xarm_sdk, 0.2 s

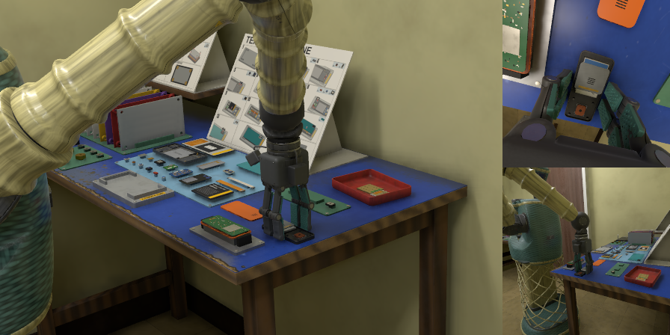R 632 -58 19, 0 0 -100, 96 27 0, 55. Base. Camera 60 -1441 645, 32 89 -32, 93 -36 -6
arm.set_servo_cartesian([631.6, -58.1, 19.3, -180.0, 0.1, 105.6])
arm.set_gripper_position(414)
base.move(0.0, 0.0, 0.0)

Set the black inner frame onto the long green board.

arm.set_servo_cartesian([631.7, -57.3, 19.8, -180.1, 0.1, 105.6])
arm.set_gripper_position(292)
